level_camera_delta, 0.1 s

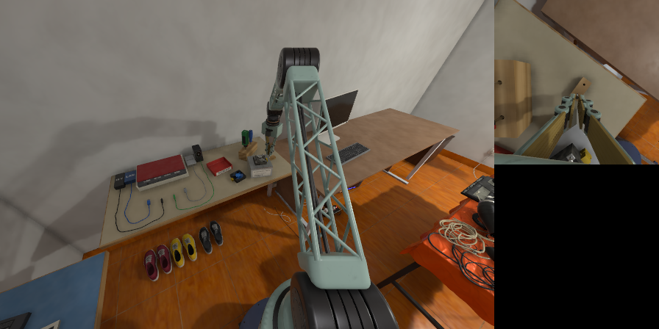R 167 723 1012, 0 100 0, 82 0 -57, 8. Camera 796, 0 64 77, 100 0 0

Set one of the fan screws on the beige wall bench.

R500504500500500500492
